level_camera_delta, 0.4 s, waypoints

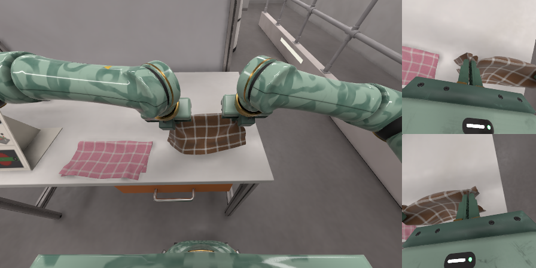R 107 323 319, 0 87 50, 100 -1 1, 3. L -79 326 309, 1 87 50, 100 -1 1, 4. Base. Head 0 52. Camera 1326, 0 79 62, 100 0 0

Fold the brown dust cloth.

R500500500500500500503 L500500500500500500499 B500500500
